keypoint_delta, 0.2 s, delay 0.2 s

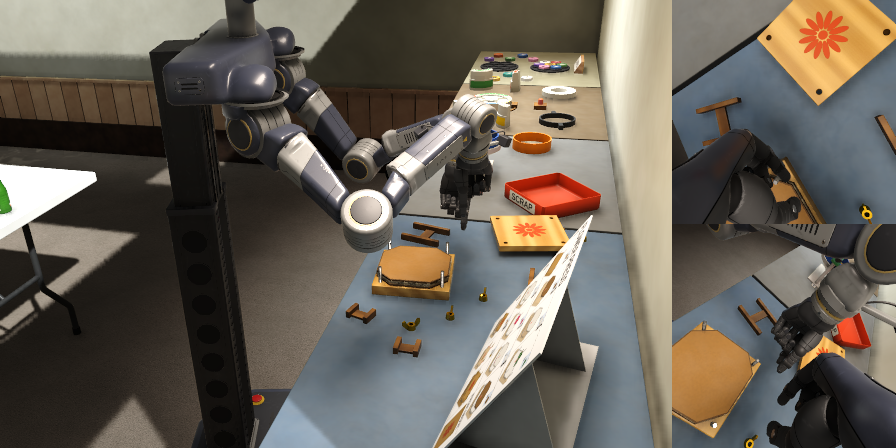R 248 605 1303, -4 98 -20, 22 20 95, 10, tips 15 29 124, 16 64 126, 6 43 74, -10 40 66, -22 39 60. L 268 686 1402, -10 74 -67, -10 -67 -73, 9, tips 15 -30 124, 16 -64 126, 6 -43 74, -10 -40 66, -21 -39 59. Base. Camera 1658, -2 44 90, 100 5 0

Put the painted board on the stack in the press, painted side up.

R499500499499499497501500505t500500500i500501500m500500499r500500499l500500500 L499500499500503504500497498t500501500i500500500m500500500r500499499l500500500 B587440502
